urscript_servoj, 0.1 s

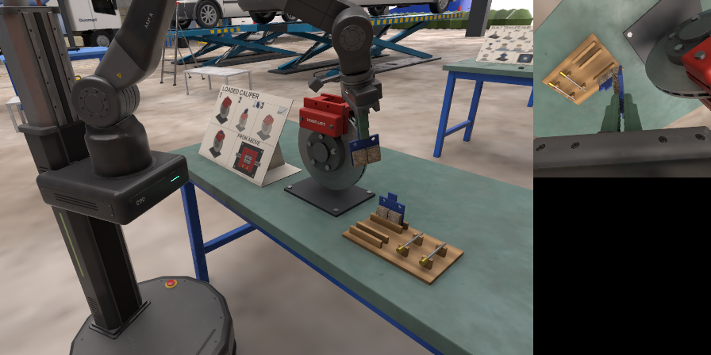R joints -20 44 72 14 53 -17, 638 188 261, 12 25 -96, -51 85 15, 5. Torso joints 491. Camera 756 -570 515, -39 81 -44, 91 42 -4
servoj([-0.3482, 0.7752, 1.2491, 0.2419, 0.9235, -0.3050])
rq_move(244)
set_torso([0.491])

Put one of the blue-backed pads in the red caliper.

servoj([-0.3728, 0.7027, 1.2592, 0.2597, 0.9613, -0.6151])
rq_move(255)
